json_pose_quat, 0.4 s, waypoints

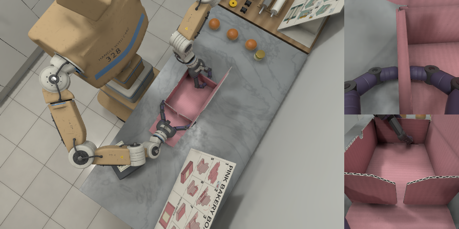R 447 -85 46, 3 94 -35, 100 -3 0, 126, tips 0 -88 136, 0 86 138. L 484 120 16, 68 -2 -73, -4 -100 -1, 8, tips 0 15 130, 0 -10 131. Base. Camera 533 -279 1068, -10 16 -98, 84 55 0
{"right": {"position": [0.447, -0.085, 0.046], "rotation": [0.397, -0.588, -0.572, -0.412], "gripper": 0.126, "thumb": [0.000, -0.088, 0.136], "index": [0.000, 0.086, 0.138]}, "left": {"position": [0.484, 0.120, 0.016], "rotation": [0.004, 0.930, -0.019, 0.367], "gripper": 0.008, "thumb": [0.000, 0.015, 0.130], "index": [0.000, -0.010, 0.131]}, "base": [0.000, 0.000, 0.000]}

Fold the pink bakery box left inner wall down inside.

{"right": {"position": [0.447, -0.084, 0.046], "rotation": [0.398, -0.588, -0.572, -0.412], "thumb": [0.000, -0.087, 0.138], "index": [0.000, 0.085, 0.139]}, "left": {"position": [0.485, 0.119, 0.006], "rotation": [-0.002, 0.927, -0.015, 0.374], "gripper": 0.000, "thumb": [0.000, 0.012, 0.128], "index": [0.000, -0.005, 0.128]}}
